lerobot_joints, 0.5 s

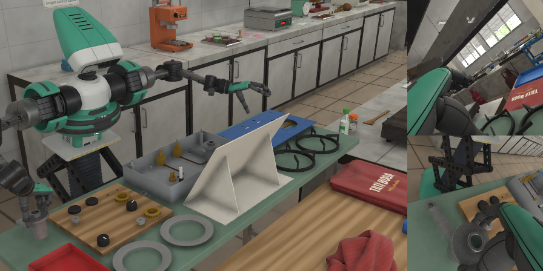R joints 116 70 -109 60 126 -112 -125, 442 -493 106, -1 -1 -100, -51 86 0, 67, tips 15 5 124, 24 87 125, 6 88 125, -10 42 56, -22 41 51. L joints 120 101 -106 122 12 -49 78, 556 495 223, 64 30 -71, -64 -30 -71, 96, tips 15 12 123, 21 -106 124, 4 -106 125, -13 -107 122, -28 -104 102. Torso joints 189. Base. Camera 1590 -1054 872, -60 70 -40, 76 65 0
{"right_j1.pos": 116.4, "right_j2.pos": 69.5, "right_j3.pos": -109.0, "right_j4.pos": 59.9, "right_j5.pos": 125.8, "right_j6.pos": -112.3, "right_j7.pos": -125.3, "right_grip.pos": 70, "right_thumb_x.pos": 15.3, "right_thumb_y.pos": 5.1, "right_thumb_z.pos": 124.1, "right_index_x.pos": 23.7, "right_index_y.pos": 87.3, "right_index_z.pos": 125.3, "right_middle_x.pos": 6.4, "right_middle_y.pos": 87.7, "right_middle_z.pos": 125.1, "right_ring_x.pos": -10.1, "right_ring_y.pos": 42.0, "right_ring_z.pos": 56.1, "right_little_x.pos": -21.7, "right_little_y.pos": 41.3, "right_little_z.pos": 50.9, "left_j1.pos": 119.9, "left_j2.pos": 100.6, "left_j3.pos": -106.1, "left_j4.pos": 122.2, "left_j5.pos": 12.3, "left_j6.pos": -48.7, "left_j7.pos": 78.1, "left_grip.pos": 100, "left_thumb_x.pos": 15.1, "left_thumb_y.pos": 12.0, "left_thumb_z.pos": 123.1, "left_index_x.pos": 21.1, "left_index_y.pos": -105.7, "left_index_z.pos": 124.2, "left_middle_x.pos": 4.0, "left_middle_y.pos": -106.2, "left_middle_z.pos": 125.3, "left_ring_x.pos": -12.5, "left_ring_y.pos": -106.9, "left_ring_z.pos": 121.5, "left_little_x.pos": -28.1, "left_little_y.pos": -104.4, "left_little_z.pos": 102.2, "t1.pos": 188.9, "forward.pos": 0.0, "left.pos": 0.0, "turn_left.pos": 0.0}

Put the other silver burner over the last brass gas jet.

{"right_j1.pos": 123.7, "right_j2.pos": 74.4, "right_j3.pos": -108.9, "right_j4.pos": 86.9, "right_j5.pos": 131.6, "right_j6.pos": -104.1, "right_j7.pos": -102.8, "right_grip.pos": 55, "right_thumb_x.pos": 16.2, "right_thumb_y.pos": 24.3, "right_thumb_z.pos": 123.1, "right_index_x.pos": 22.7, "right_index_y.pos": 76.9, "right_index_z.pos": 125.1, "right_middle_x.pos": 6.4, "right_middle_y.pos": 78.3, "right_middle_z.pos": 124.1, "right_ring_x.pos": -10.0, "right_ring_y.pos": 43.4, "right_ring_z.pos": 55.4, "right_little_x.pos": -21.5, "right_little_y.pos": 42.0, "right_little_z.pos": 51.1, "left_j1.pos": 119.9, "left_j2.pos": 100.6, "left_j3.pos": -106.1, "left_j4.pos": 122.2, "left_j5.pos": 12.3, "left_j6.pos": -48.6, "left_j7.pos": 78.0, "left_grip.pos": 100, "left_thumb_x.pos": 15.1, "left_thumb_y.pos": 12.0, "left_thumb_z.pos": 123.1, "left_index_x.pos": 21.1, "left_index_y.pos": -105.7, "left_index_z.pos": 124.2, "left_middle_x.pos": 4.0, "left_middle_y.pos": -106.2, "left_middle_z.pos": 125.3, "left_ring_x.pos": -12.5, "left_ring_y.pos": -106.9, "left_ring_z.pos": 121.5, "left_little_x.pos": -28.1, "left_little_y.pos": -104.4, "left_little_z.pos": 102.2, "t1.pos": 188.9, "forward.pos": 0.0, "left.pos": -0.1, "turn_left.pos": 0.0}
